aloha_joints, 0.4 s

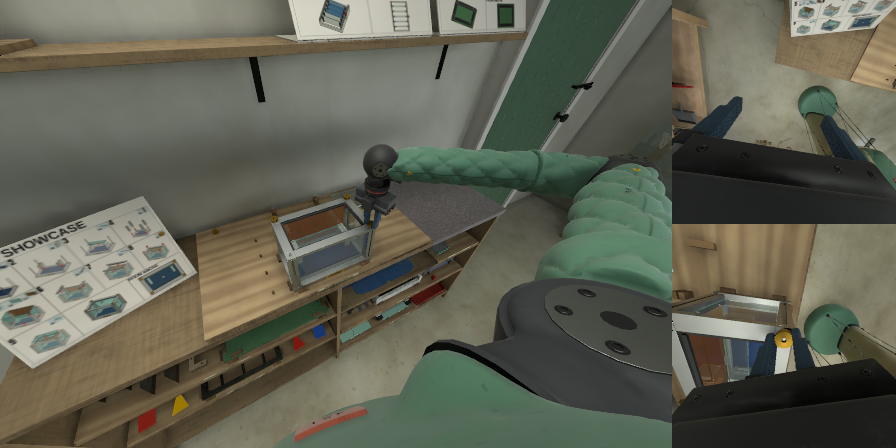R joints 67 77 -73 133 -98 89 124, 543 -373 1049, 0 0 -100, -93 -36 0, 22. L joints 23 112 -1 113 119 -102 21, 496 601 1434, 0 0 -100, 0 -100 0, 110. Torso joints 771. Base. Head -27 43. Camera 132 -36 1535, 65 -33 -69, -45 -89 0
[0.404, 1.961, -0.024, 1.968, 2.068, -1.777, 0.365, 1.00, 1.173, 1.340, -1.277, 2.313, -1.706, 1.560, 2.161, 0.20, 0.771, 0.000, 0.000, 0.000, -0.470, 0.756]

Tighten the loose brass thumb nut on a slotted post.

[0.404, 1.961, -0.024, 1.968, 2.068, -1.778, 0.365, 1.00, 1.171, 1.339, -1.274, 2.313, -1.706, 1.562, 2.220, 0.00, 0.771, 0.000, 0.000, 0.000, -0.467, 0.755]
